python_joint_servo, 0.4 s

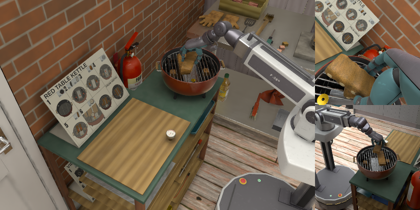R joints 21 103 39 22 -66 -33, 649 -146 1124, 10 1 -99, 98 16 10, 51, tips 15 13 122, 24 79 123, 6 78 123, -8 29 64, -17 31 56. Torso joints 697. Base. Camera 315 977 1981, 29 -64 -71, -91 -42 1
arm.servo_j([0.368, 1.791, 0.039, 0.386, -1.143, -0.571])
arm.gripper.move(0.051)
arm.move_thumb(0.015, 0.013, 0.122)
arm.move_index(0.024, 0.079, 0.123)
arm.move_middle(0.006, 0.078, 0.123)
arm.move_ring(-0.008, 0.029, 0.064)
arm.move_little(-0.017, 0.031, 0.056)
torso.move(0.697)
base.move(0.000, 0.000, 0.000)

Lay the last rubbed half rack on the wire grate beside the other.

arm.servo_j([0.524, 1.746, 0.075, 0.619, -1.311, -0.993])
arm.gripper.move(0.036)
arm.move_thumb(0.014, 0.025, 0.120)
arm.move_index(0.023, 0.073, 0.122)
arm.move_middle(0.007, 0.071, 0.122)
arm.move_ring(-0.008, 0.029, 0.063)
arm.move_little(-0.016, 0.031, 0.057)
